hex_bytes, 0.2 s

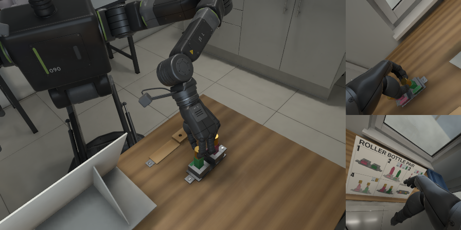R -410 358 370, 0 100 0, 35 0 -94, 96, tips 15 -12 123, 21 106 124, 4 106 125, -13 107 122, -28 104 102. L 21 541 431, -1 100 1, -58 -1 82, 14, tips 15 -33 124, 24 -62 125, 6 -62 125, -9 -40 58, -21 -40 52. Base. Camera 641, -6 69 73, 100 9 0

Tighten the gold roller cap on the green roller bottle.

8057FF7FF8008008000008008008008008008008008008008008008008008008007F580080180E7F9BFAFFF7F381C80D8007F380D8037F180D7F47FD7FD7FA7F67F4800800800
